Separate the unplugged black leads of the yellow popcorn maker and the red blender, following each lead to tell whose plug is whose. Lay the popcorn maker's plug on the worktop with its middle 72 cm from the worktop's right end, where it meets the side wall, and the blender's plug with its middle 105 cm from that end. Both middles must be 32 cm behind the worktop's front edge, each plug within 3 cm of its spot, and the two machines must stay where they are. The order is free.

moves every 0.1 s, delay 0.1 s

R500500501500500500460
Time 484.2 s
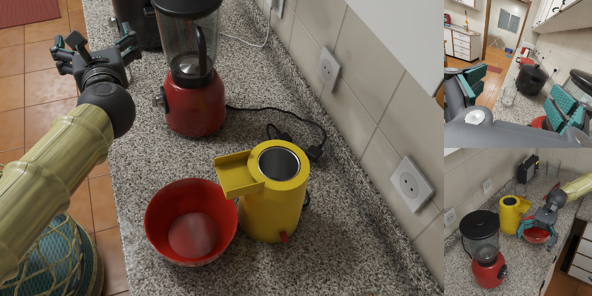C553 R440616403470515594595498530112e416584239

R505501498499503499460
R514504494497507497460
R523506490496511495468
R530508488494514493500
R533509487493515493500
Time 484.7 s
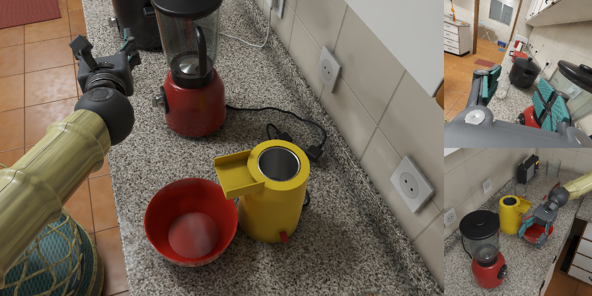C553 R450618399486522597598492516072e410582236

R534509486492516494500
R535509485491516495500
R536508484491516495500
R536509484490516495500
R535509484490517496500
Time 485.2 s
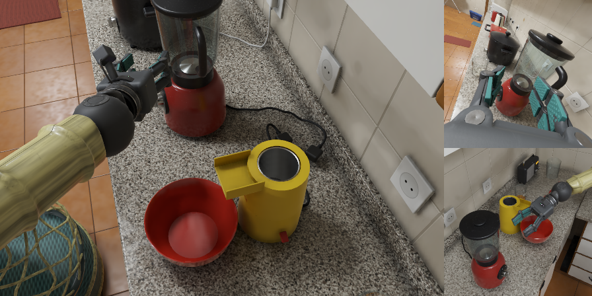C553 R469624390517537591598483489060e402567238

R533509484490517496500
R532509483489516497500
R531508484489516498500
R530508485489516499500
R528508485489517500500
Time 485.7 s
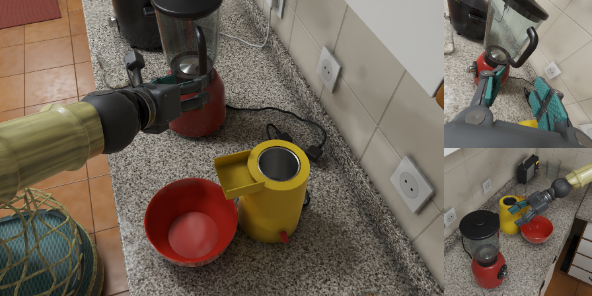C553 R487629381544551574590474465060e396543255

R526507486489517501500
R523507488489516502500
R521507490489516502500
R519507492489516503500
R515507495490515504500
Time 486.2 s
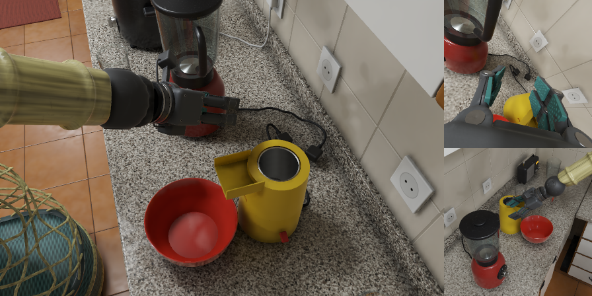C553 R499633374560565547577469445060e391519290

R512506498491514504500
R509505500492513505500
R507505501493512505500
R506504504493512505500
R504505507494512506500
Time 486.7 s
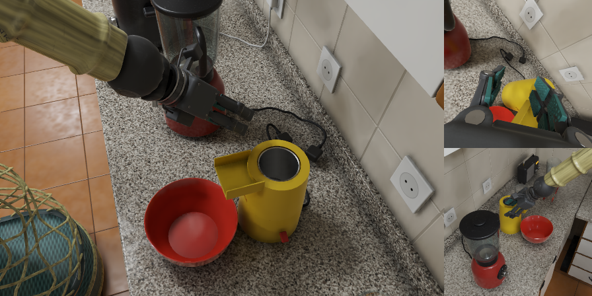C553 R505635373561576522566467432060e386508335

R503504510494512506500e488503586
R501502510495510505500e488507573
R500502509497507504500e490509555
R500501505498504502500e495506529
R500500501e498502509
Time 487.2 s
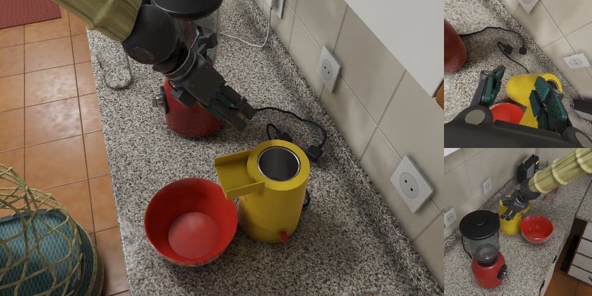C553 R505637378557582507557467425060e381511367

Re500500501
hold
R501500502501499500496
R505503505502495501500
R510507508502491502500
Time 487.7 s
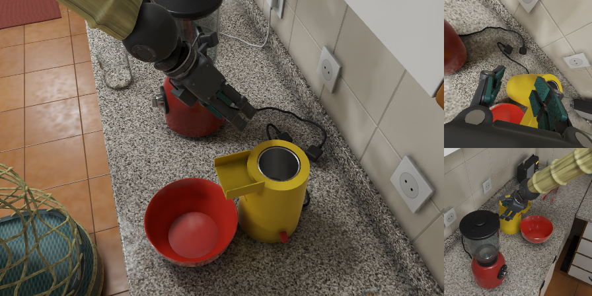C553 R506637379556582510560468426056e384511364

R515512512503486502500
R517513515504483503500
R518512515504483504500
R518512515503482504500
R518513517503482504500
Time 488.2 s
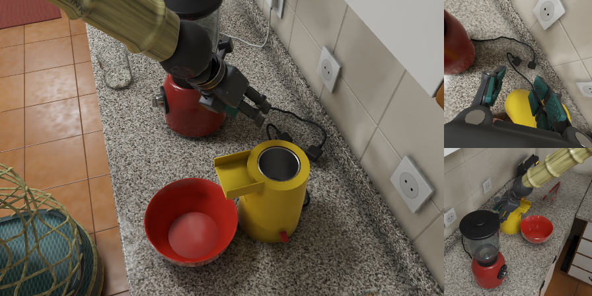C553 R515644386545584530581476446056e403517340

R518514516503483504500
R517514514502482505500
R517514513501482505500
R517514513501483505500
R516515513500483505500
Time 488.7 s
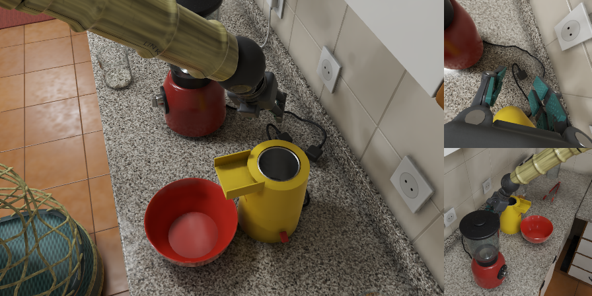C553 R525652394524587544596486475056e424531327

R515516510499482504500
R515517508499482504500
R515518507499483504500
R514519505498483504500
R513520503497483503500
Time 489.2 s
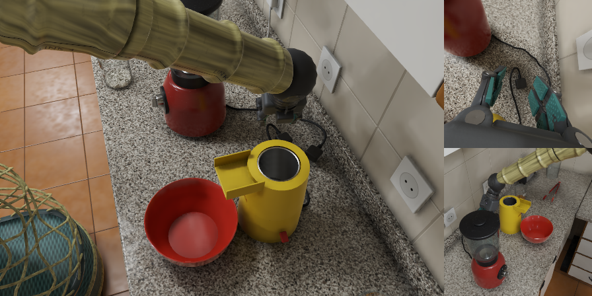C553 R534662398501589545599494510056e440548328

R513520501497483503500
R512521499497483503500
R511521497497484502500
R509517498498487502500
R506512499498491501500
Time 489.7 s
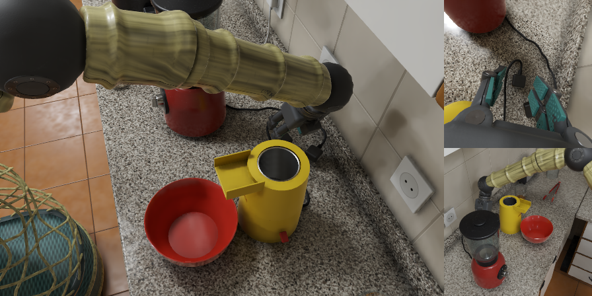C553 R540673397483591538592501539056e452564333

R502506500499496500500
hold
hold
hold
R502508501500499499488
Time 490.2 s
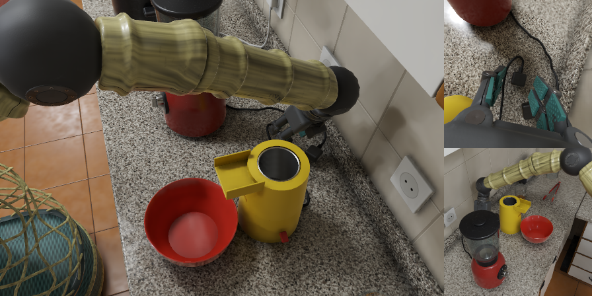C553 R541674397482591536590501543056e453566334

R503516502500498499500e506512499
R502519504500498499500
R500518504
R498518504501499500500
R498516504
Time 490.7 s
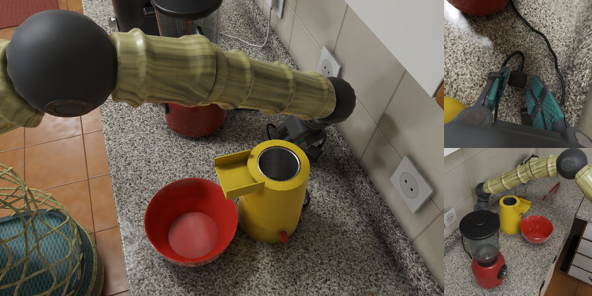C553 R542684399482591536589500546044e456573335

R500510502
hold
R499499500
hold
hold
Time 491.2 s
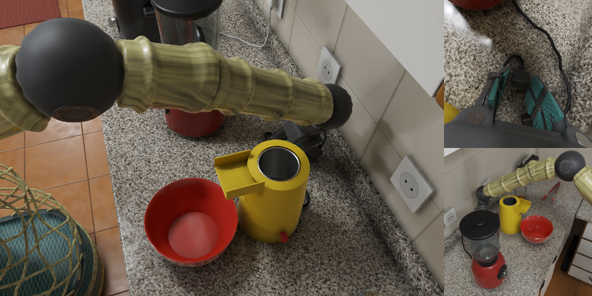C553 R542687399482591537589499546044e457574335

hold
R500501501496500498500
R500502502493500496500
R499502504493500496500
R499502502494500497500
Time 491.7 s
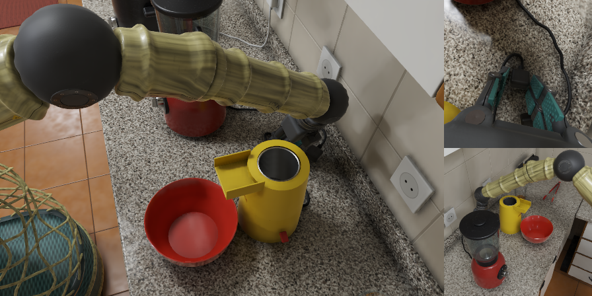C553 R542688400486594530589499546044e456571340

R500501500496500498500
hold
hold
hold
hold
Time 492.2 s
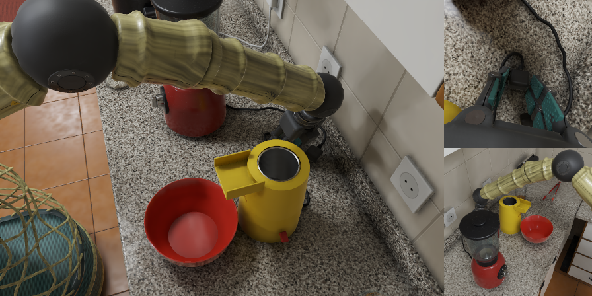C553 R542688400487596526589499546044e455570343

hold
R500499501
hold
R499500501
hold
hold
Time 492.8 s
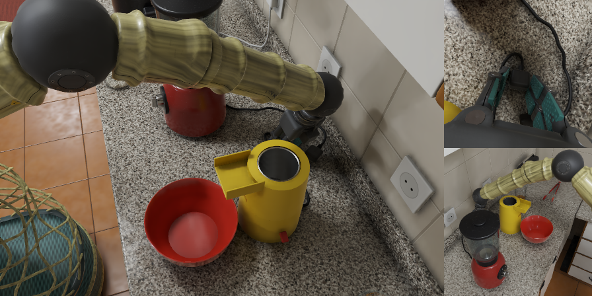C553 R542688400487596526589499546044e455570343

hold
hold
R500499500500500500460
R500499500500500500460
R500500500500500500460
R500500501500500500490
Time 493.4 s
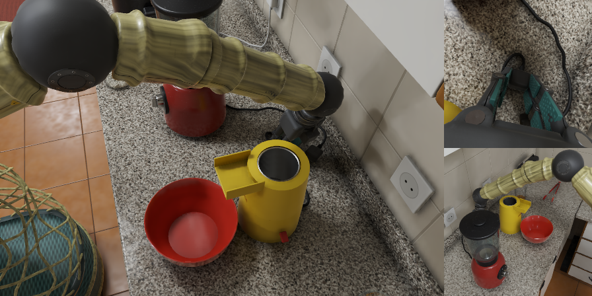C553 R542688400487596526589499546035e455570343

R500500501500500500490
R499500500500500500490
R501495499
R506486497
R508480496
R508480496
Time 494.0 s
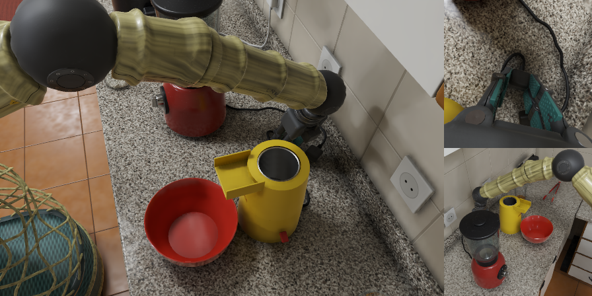C553 R543684399487596526589499546035e454569343

R505485497
R503493499
hold
hold
hold
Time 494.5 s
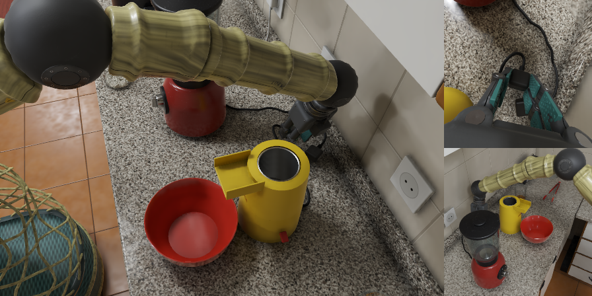C553 R545679398487596526589499546035e454568343

R502490495503502502500
R505481489507504504500
R509473483511507506500
R511468480513508507500
R512467478514509508500
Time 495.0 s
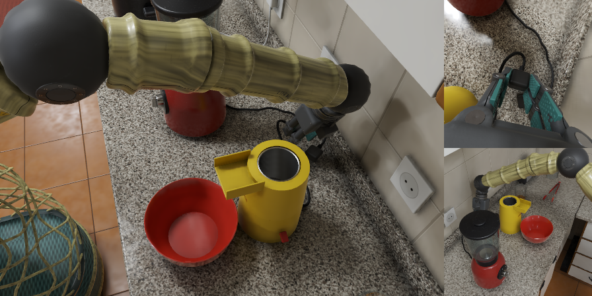C553 R548670392483591539592501538035e455569331

R514468476513510508500e503510463
R516472474511512507500e502510466
R518476472510513506500
R519482471508514506500
R521485467505516505500
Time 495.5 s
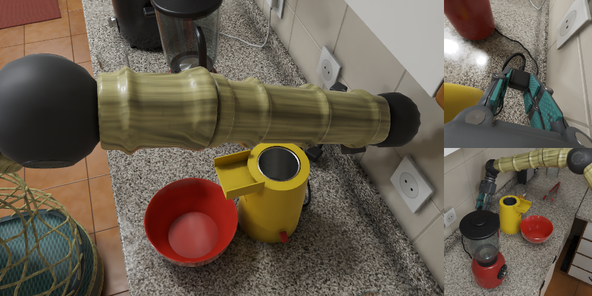C553 R557655378483578561598507518035e455574314

R520488463503517504500
R518487458502516504500
R514486454502514504500
R509486452501513503500
R501488450500511502500
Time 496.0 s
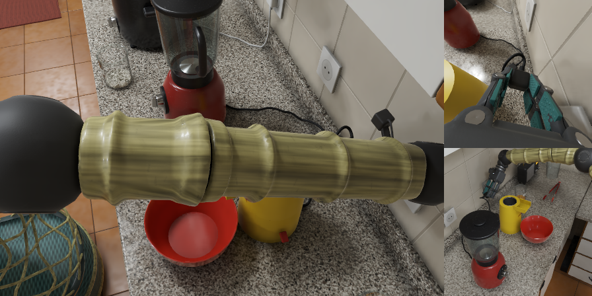C553 R567648355496573568598515490035e453574301

R493489451501509502500
R484496453501507502500
R476504456500506501500
R469511461500505500500e472485458
R464515467500504500500e470488459
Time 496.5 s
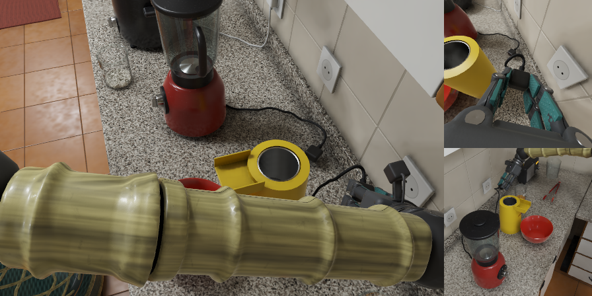C553 R559647329505572569595518474035e440567281

R461519472499503500500e471489463
R460523477499502500500e472491467
R460525480499502500500
R460526481499502499500
R460528482499501499500
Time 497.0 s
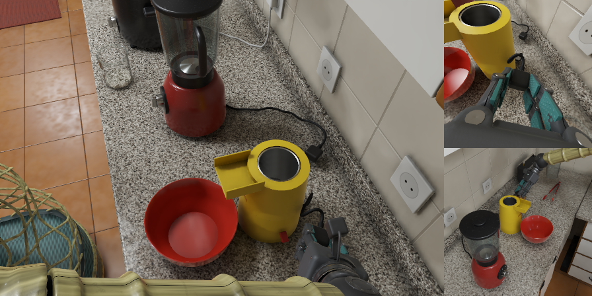C553 R538660316511572569594516469035e424562262

R460530484498501500500
R463532487498502500500
R467533489497503500500e485504482
R476532493496503501500
R490528498496503502500
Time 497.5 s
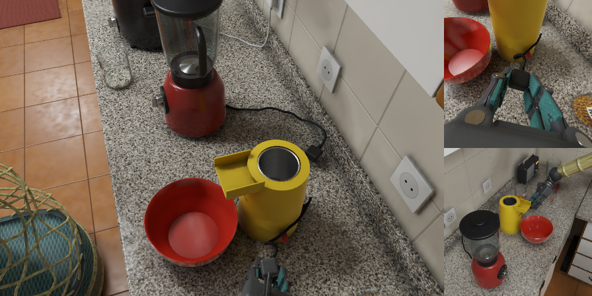C553 R518678308515574566592514463035e415564251

R510522505494504503500
R526515510493504503500
R533508513494504503500
R532505513495504503500
R526501511496503502500
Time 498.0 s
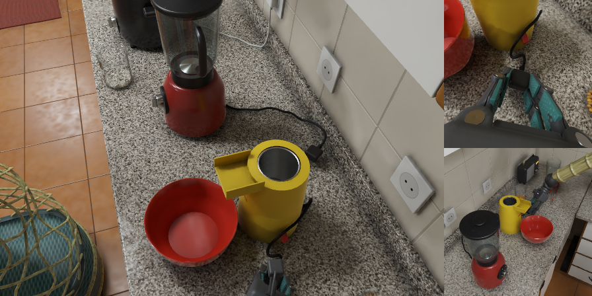C553 R528687311515580557588515455035e429564265

R519500508497502501500
R510499505
hold
hold
hold
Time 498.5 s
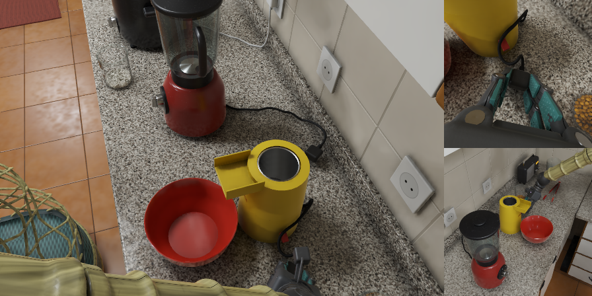C553 R534688314515582555587515453035e433564271

R500500501500501500539
hold
hold
R500499501
R500498501
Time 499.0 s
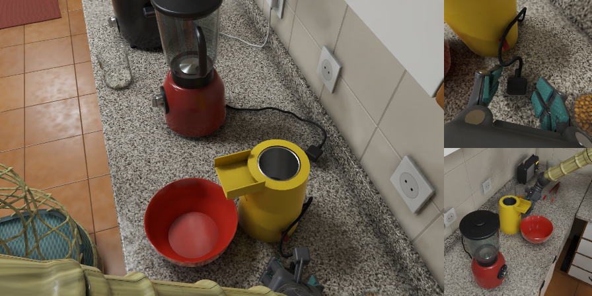C553 R534688314515582555587515452074e433564271

R499491499e496497497
R499482497
R498475495
R498472496
R498477497
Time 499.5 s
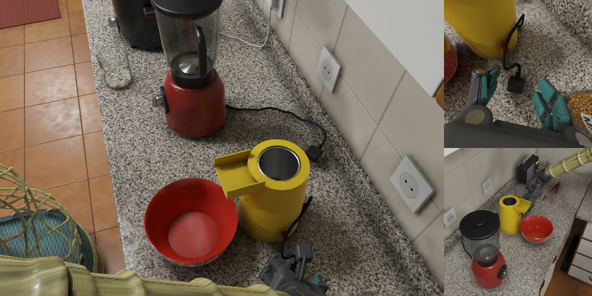C553 R534679312516582555587515452074e428559270

R498483497
R499491499
hold
R500500501
hold
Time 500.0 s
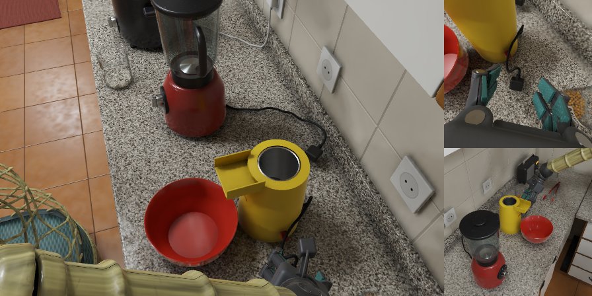C553 R534673311516582554587515452074e427556271

R501498501500500500483
R506488504499500500500
R513477508499501500500
R523471516498503500500
R531472524496505501500e514491536
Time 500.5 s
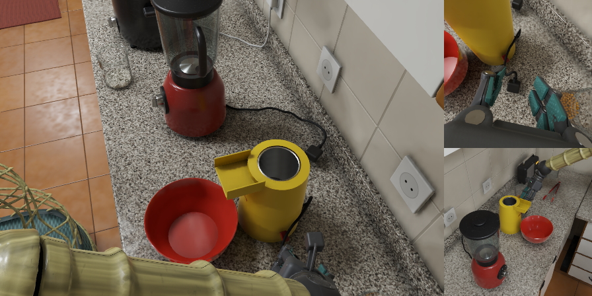C553 R538667313516583553586515451057e428553277

R536477531495506502500
R536482534495507501500
R535485538495507501500
R531488541495506501500
R526492545494506501500
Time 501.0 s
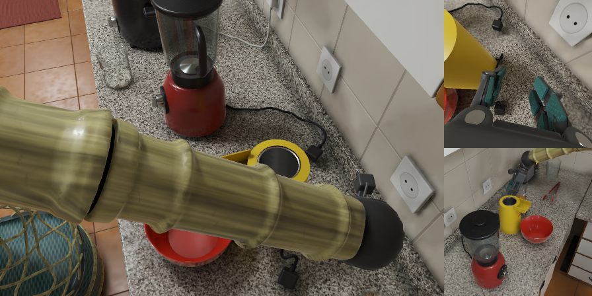C553 R558656331519588544579513440057e440552305

R521495548494506501500
R512498550494506501500
R505501551494505501500
R499505552494503501500e502499547
R494509551494502501500e500500543
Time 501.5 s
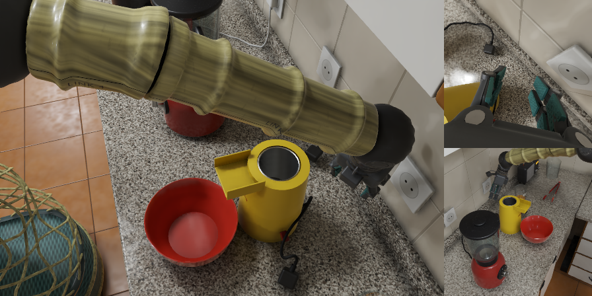C553 R566655358520593531572508431057e444553334

R489516548496501500500e498500539
R485522545497500499500e497500534
R483528539498498498500
R482531532499497497500
R484528522500497497500
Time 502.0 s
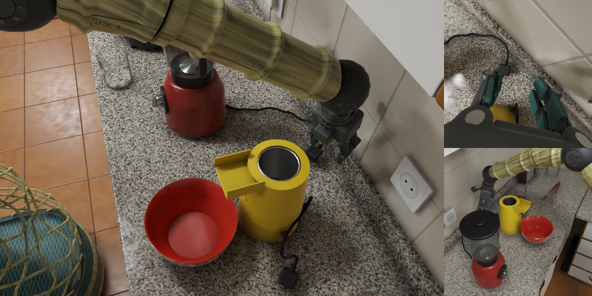C553 R559667383521595525573502431057e443553351

R488521514500498497500
R493511507
hold
hold
R500499500
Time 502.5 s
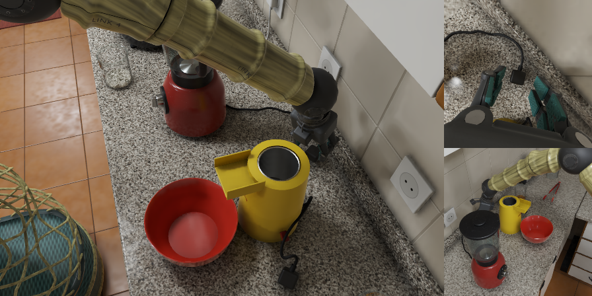C553 R555675388523594525574499433057e443553353

R500501501
R502507502
R503514502
R503519502
R503519502
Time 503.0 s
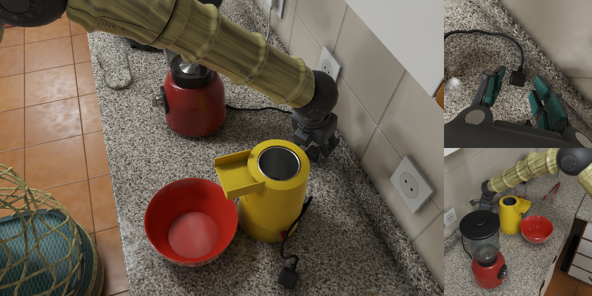C553 R556679389523594525574499433057e446557353

R502517502
R501515502
R501508501
hold
hold
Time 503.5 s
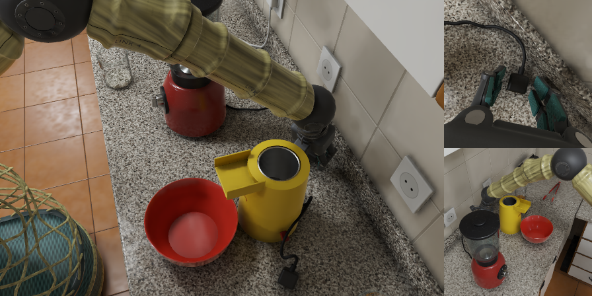C553 R557686389523594525574499433057e448561354

hold
R500500501500499500460
R500500500500499500460
R500500500500500500460
R499499500500500500460
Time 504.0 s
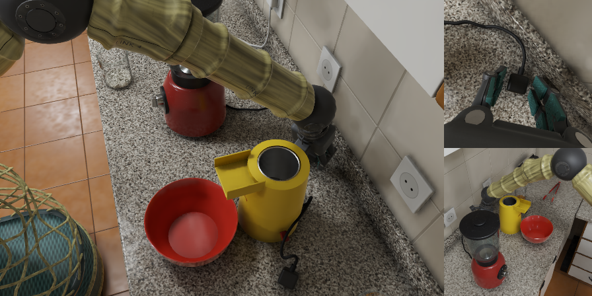C553 R557686389523594525575499434036e448561354

R499500500500500500490
R500500500500500500490
R500498500500500500490
R497490500
R494481499
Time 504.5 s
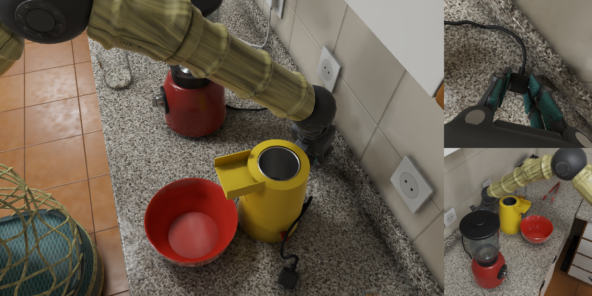C553 R556685389523594525575500434035e448560354

R492478498
R493482498
R497491499
R500497500
hold
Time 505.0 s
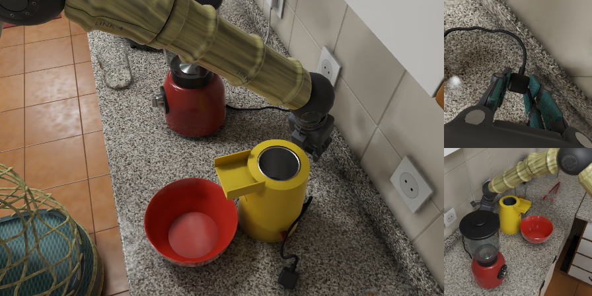C553 R554678388523594525575499434035e444554353

R499499501
hold
hold
hold
R488499506500501500500
R475498513500503499500
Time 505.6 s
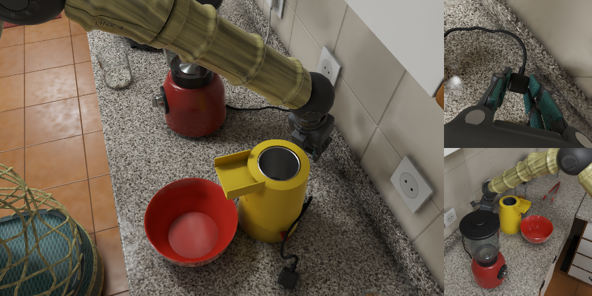C553 R553678389523594525575500434035e443553354

R462497516501505499500e480476508
R454497516502507500500e476474506
R450500510503509501500e474473505
R448502503503511502500e475474502
R448502497504513503500
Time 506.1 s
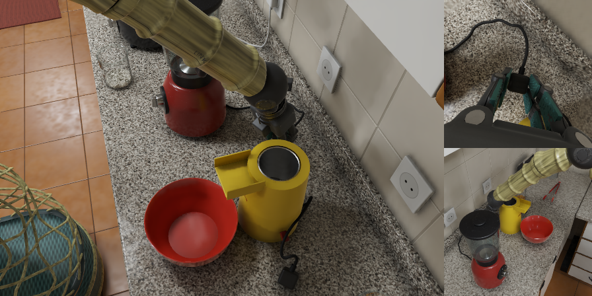C553 R530677396527593525565501424035e430539357

R448502492505514504500
R450503488506515504500
R451505486506516504500
R451505485506516504500
R453505484506515504500
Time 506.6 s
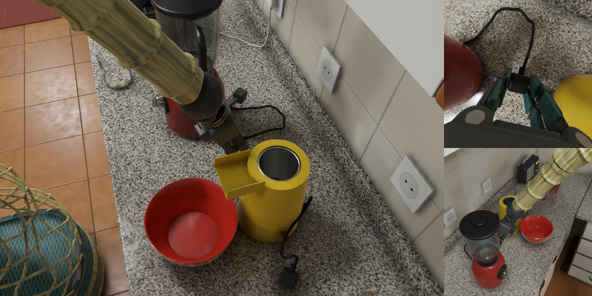C553 R502680390530592526540513409035e419528348

R461504485505512503500
R473504489503507502500
R495503498500500501500
R516502507498493499500
R530501513496487497500
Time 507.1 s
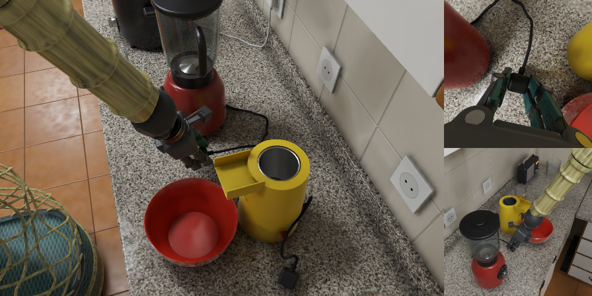C553 R489681386530591528527519406035e418526341

R537501514495485495500
R536502514495485495500e516515515
R531505512495487496500e517516509
R522509507497491497500e516514503
R513511503499494497500
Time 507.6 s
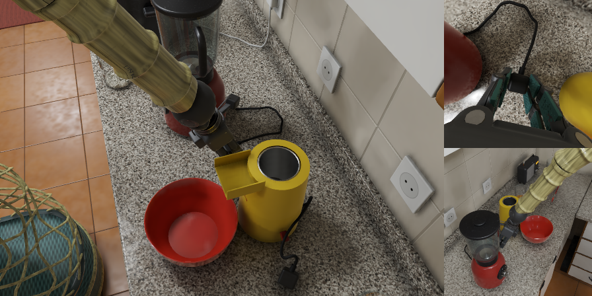C553 R507684392530592527551508415035e426534349

R505507501
hold
hold
hold
R500500500500500500539
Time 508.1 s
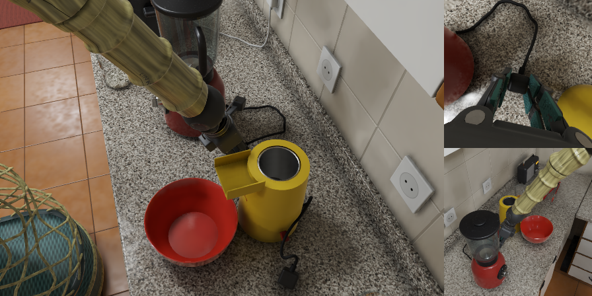C553 R509686393531591527554507416035e428535348

hold
hold
hold
R500498500
R498487498
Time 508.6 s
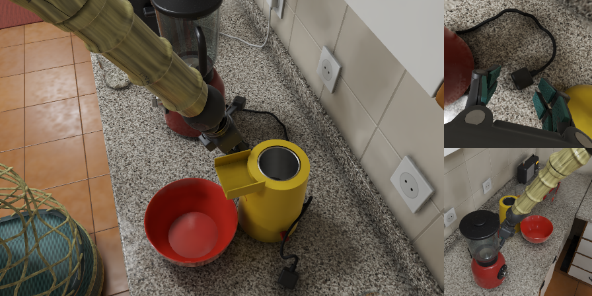C553 R509686393530591527554507416074e428535348

R495474496500500499500
R488463491502500495500
R482461485503501490500
R478467480503501487500
R475476479502502485500
